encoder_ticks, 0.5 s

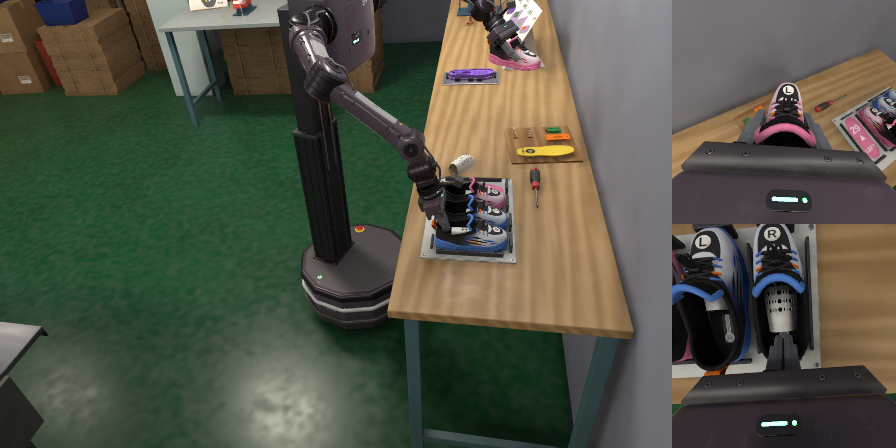R joints 82 51 -122 67 -33 8 -84, 593 -388 73, 30 10 -95, 31 -95 0, 1. L joints 96 78 -102 114 -36 -17 -77, 597 285 339, 74 -20 -64, -26 -97 0, 53. Torso joints 871. Base. Camera 1051 -1564 1061, -47 65 -60, 85 51 -12
2980,2624,660,2812,1670,2135,1090,1,3140,2930,890,3349,1641,1852,1177,53,871,0,0,2048

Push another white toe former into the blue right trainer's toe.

2943,2588,679,2753,1722,2145,1089,6,3141,2931,890,3349,1640,1851,1177,41,871,0,0,2048
